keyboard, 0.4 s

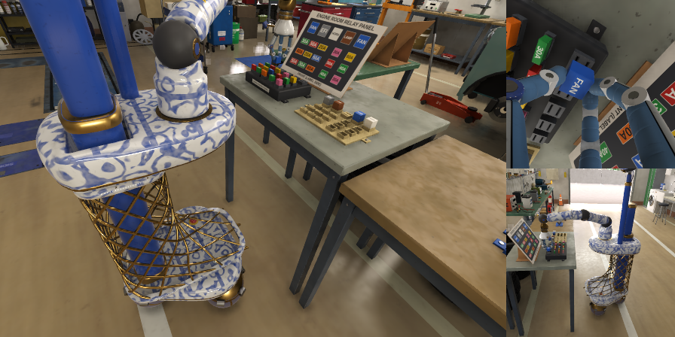R 145 304 1192, -1 100 0, 85 1 53, 15, tips 0 -35 146, 5 2 146, -5 2 146. Base. Camera 1254, 4 63 77, 100 -7 0

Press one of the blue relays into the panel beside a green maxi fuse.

> a1 f14 w1 z15
